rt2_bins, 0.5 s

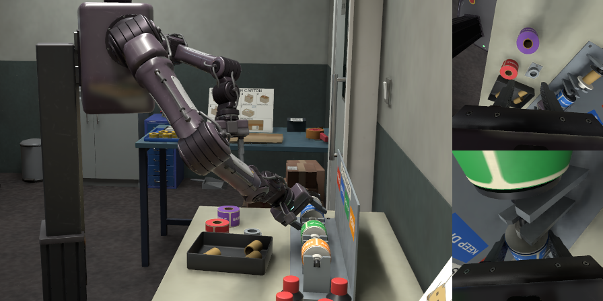R 571 -100 73, 78 26 -57, -63 23 -74, 67. L 388 104 207, 1 -33 -94, 100 0 1, 48. Base. Camera -73 -1640 614, 24 95 -20, 97 -25 0

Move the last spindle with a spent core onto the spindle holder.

0 128 128 128 128 128 128 64 128 128 128 128 128 128 144 128 128 128
